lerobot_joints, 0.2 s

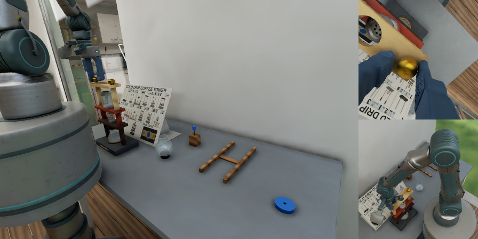R joints -25 6 135 0 37 12, 352 147 336, 1 0 -100, -22 98 0, 38. Torso joints 249. Base. Camera -195 -686 423, 79 51 -34, 52 -85 -7
{"j1.pos": -24.6, "j2.pos": 6.4, "j3.pos": 135.2, "j4.pos": -0.1, "j5.pos": 37.4, "j6.pos": 12.0, "grip.pos": 43, "t1.pos": 249.2, "forward.pos": 0.0, "left.pos": 0.0, "turn_left.pos": 0.0}

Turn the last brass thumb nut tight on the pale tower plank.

{"j1.pos": -24.3, "j2.pos": 5.4, "j3.pos": 136.5, "j4.pos": 0.5, "j5.pos": 37.3, "j6.pos": -18.7, "grip.pos": 43, "t1.pos": 249.2, "forward.pos": 0.0, "left.pos": 0.0, "turn_left.pos": 0.0}
